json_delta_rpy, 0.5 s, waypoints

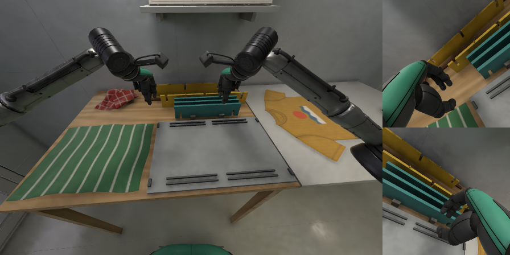R 613 -120 937, 8 1 -100, 100 -1 8, 26, tips 15 27 124, 24 67 125, 6 67 125, -10 40 66, -21 39 60. L 612 154 934, 6 1 -100, -100 2 -6, 25, tips 15 -27 124, 24 -67 126, 6 -67 125, -10 -40 66, -22 -39 59. Base. Head 0 31. Camera 194 0 1198, 70 0 -71, 0 -100 0

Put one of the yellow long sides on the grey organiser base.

{"right": {"position": {"x": -0.6, "y": 0.4, "z": 0.6}, "thumb": {"thumb_x": 0.1, "thumb_y": -0.2, "thumb_z": 0.0}, "index": {"index_x": 0.1, "index_y": -0.3, "index_z": 0.1}, "middle": {"middle_x": 0.0, "middle_y": 0.2, "middle_z": 0.1}, "ring": {"ring_x": -0.8, "ring_y": 0.1, "ring_z": 0.2}, "little": {"little_x": 0.4, "little_y": 0.0, "little_z": 0.1}}, "left": {"position": {"x": -0.5, "y": 0.3, "z": 0.5}, "grip": 0.27, "thumb": {"thumb_x": 0.1, "thumb_y": 0.2, "thumb_z": 0.0}, "index": {"index_x": 0.0, "index_y": -0.2, "index_z": 0.0}, "middle": {"middle_x": 0.0, "middle_y": -0.2, "middle_z": 0.1}, "ring": {"ring_x": -0.1, "ring_y": 0.0, "ring_z": 0.3}, "little": {"little_x": 0.4, "little_y": 0.0, "little_z": -0.8}}, "base": {"forward": 73.7, "left": -24.3, "turn_left": 2.8}, "head": {"pan": 0.0, "tilt": -0.1}}
